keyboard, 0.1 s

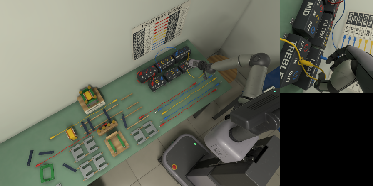R 387 1214 775, 10 70 71, -99 -2 16, 14, tips 14 20 91, 14 58 91, 6 36 62, -8 34 55. Base. Camera 1329, 1 92 40, 100 -1 0

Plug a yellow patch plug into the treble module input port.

> f11 w3
